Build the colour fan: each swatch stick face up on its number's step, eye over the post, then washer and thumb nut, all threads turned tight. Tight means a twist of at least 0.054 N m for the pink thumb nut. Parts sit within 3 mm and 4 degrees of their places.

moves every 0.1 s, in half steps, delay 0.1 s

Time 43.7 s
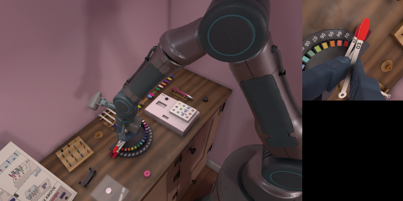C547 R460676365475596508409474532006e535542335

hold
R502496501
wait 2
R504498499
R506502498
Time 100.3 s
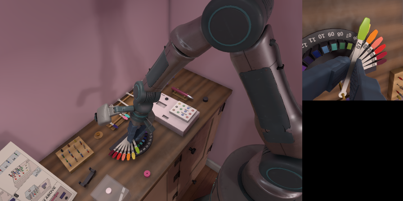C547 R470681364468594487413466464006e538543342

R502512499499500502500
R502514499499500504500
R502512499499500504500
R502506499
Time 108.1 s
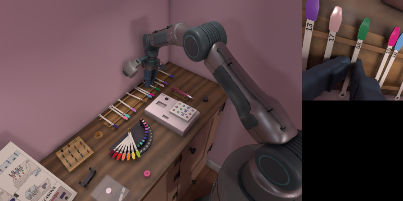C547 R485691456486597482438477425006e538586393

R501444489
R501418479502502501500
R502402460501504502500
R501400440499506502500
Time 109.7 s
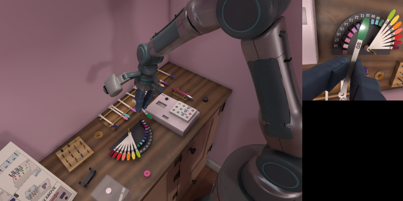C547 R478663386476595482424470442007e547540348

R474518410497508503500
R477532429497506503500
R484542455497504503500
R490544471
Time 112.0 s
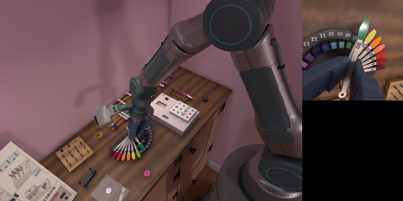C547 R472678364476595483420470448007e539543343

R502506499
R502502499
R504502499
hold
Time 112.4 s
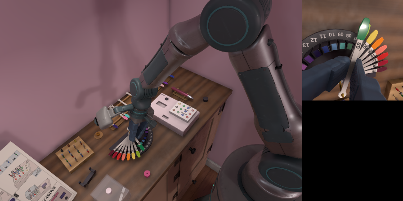C547 R472679364476595483420470448007e538543343

hold
hold
R502502499
R502508499499500502500
R502512499497500505500
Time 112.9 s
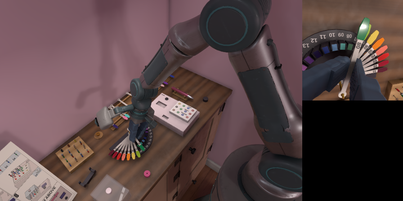C547 R472680364476595483420470448007e538543343

R502510499498500507500
R501510498496500507500
R501508498494500508500
R502506499
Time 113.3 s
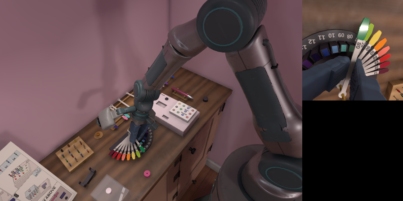C547 R472683364472594481421466449007e537545346

R502500499499500502510
R502498499501500502504
hold
R502498499500500500500
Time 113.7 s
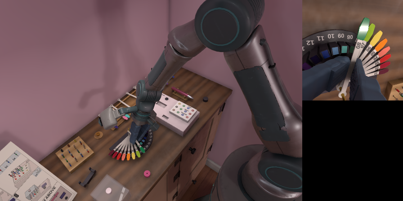C547 R472684364469593479422463450007e537545347

hold
hold
hold
hold
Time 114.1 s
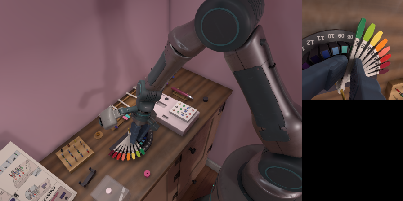C547 R472684364469593479422463450011e537545347

R501484498
R502466499
R502438501
R502420506
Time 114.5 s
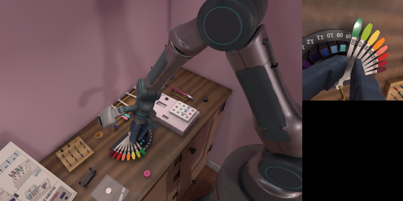C547 R472681364469593479422463450011e538544346

R497422519501496498500
R492442539503492497500
R482470565505490497500
R475490585505486495500
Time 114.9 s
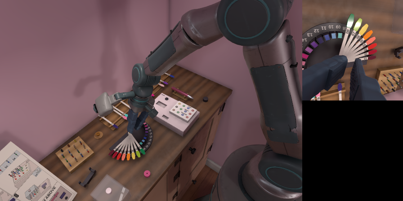C547 R471667368471593479423464447011e545539342

R463498605507482494500
R456502617509480494500
R450510618509480494500
R446520611508480492500
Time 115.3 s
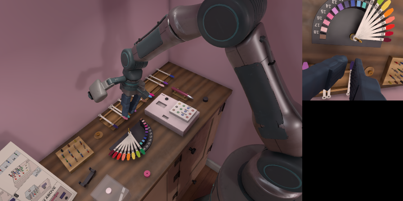C547 R463666389477595480429470437011e537547353

R448540592507482494500
R457556571507486496500
R469562547506490498500
R480556528504494499500
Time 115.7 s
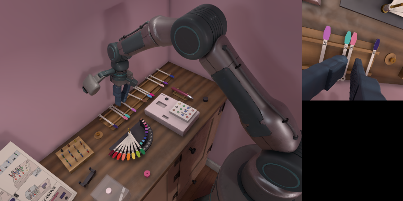C547 R453674409485597482436476427011e525564366

R491542513
R497526503
hold
R501502498
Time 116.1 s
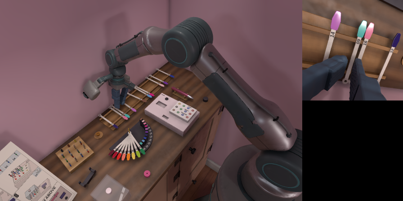C547 R450683413486597482438478425011e521572370

hold
hold
R503508479
R505518464500502500500
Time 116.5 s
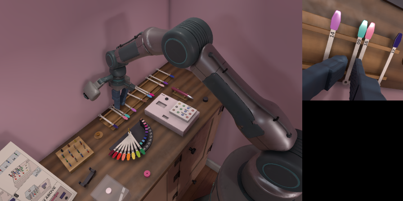C547 R450684413486597483438478425011e521573370

R505520470
R501514487
R501508498
R499502498
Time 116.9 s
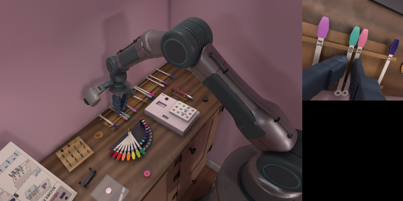C547 R450688408486598483438478425011e520572368

R496502493
R490500486
R487502481
R489502482
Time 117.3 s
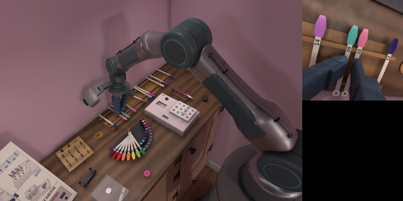C547 R449688407486597483438478425011e520572367

R495500487
R498496494
R499492498
R502486501
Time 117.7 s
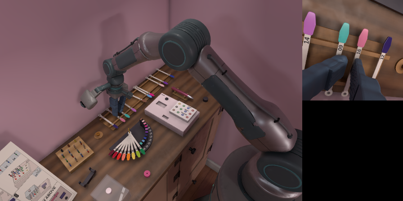C547 R447688405486598483438478425011e519572366

R508482514
R512482530
R514484538500498500500
R514488536
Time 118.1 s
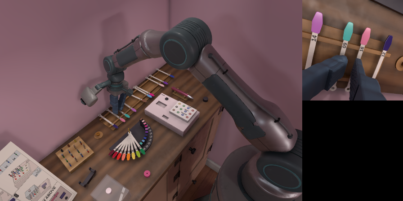C547 R449685409486597483438478425011e520572368

R510490522
hold
hold
hold
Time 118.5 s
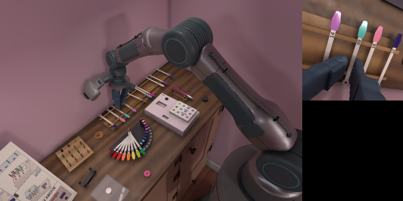C547 R450684413486597483438478425011e521572370

hold
R494506491
R487514483
R490520484
R496520493501500502500
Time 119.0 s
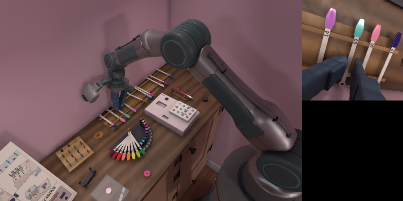C547 R448686411486598483438478425011e520573369

R501520498
R502518499
R502516499
R502512499
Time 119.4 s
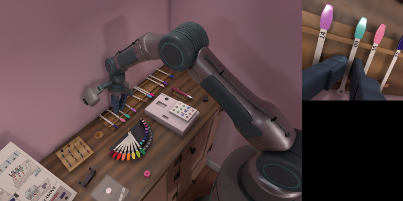C547 R448691411485597483438477425011e519575370

R501508498
hold
hold
hold
R501504498500500500497
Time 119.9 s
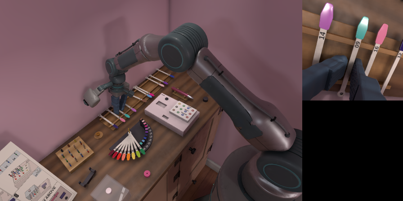C547 R448691411485597483438477425011e518576370

hold
hold
R501504498500500500497
hold
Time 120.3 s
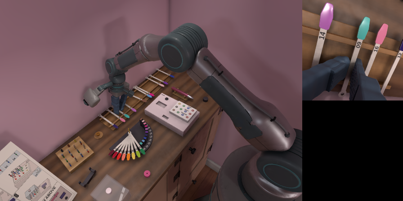C547 R448691411485597482438477425007e518576370

hold
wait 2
R501492498
R503476497
R506444492
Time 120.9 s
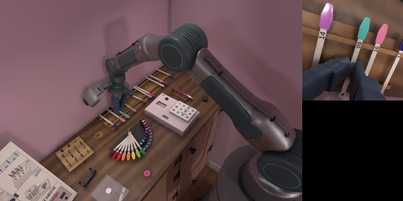C547 R448691411486597482438477425006e518576370

R515418486
R523404471499502502500
R535408454497504503500
R547426434495506503500
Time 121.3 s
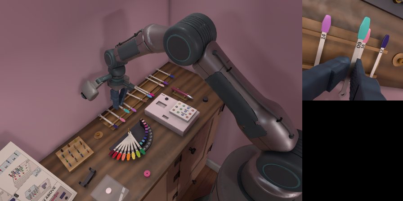C547 R450677408485597482438477425006e523566366

R555448419493506506500
R560472404493508506500
R561488393493508506500
R556498390491508504500
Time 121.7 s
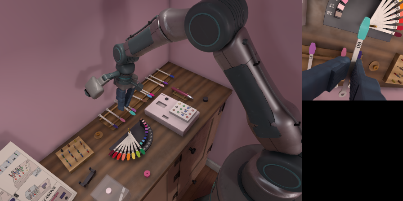C547 R461666392480596480436471429006e535550355

R547500397491506504500
R535508414493506504500
R527520431495504503500
R517532454496502501500
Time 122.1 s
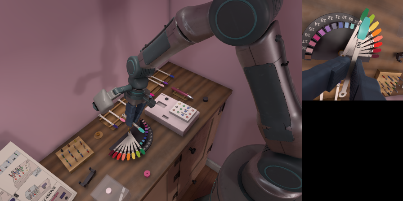C547 R470666371475594477433466434006e543541345

R511538472
R507532486
R504520493498500501500
R502508499
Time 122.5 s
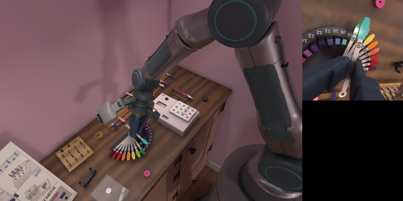C547 R473674365474593475432464435006e541542344

hold
R502498499
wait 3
R502500501
R505504503
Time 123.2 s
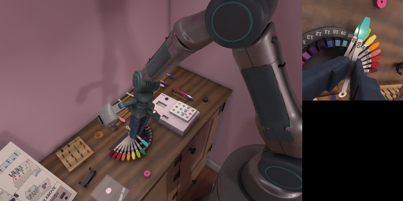C547 R473675364474593475433464436006e541542345

R505506505502502499500
R505508503
R504508499
R504508499
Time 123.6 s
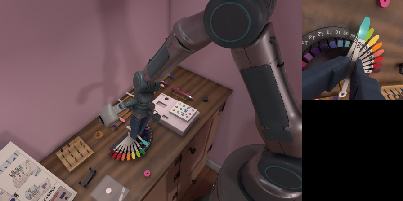C547 R473677365474593476432464436006e540543345

R502508499
R502506499
R502504499
R502504499
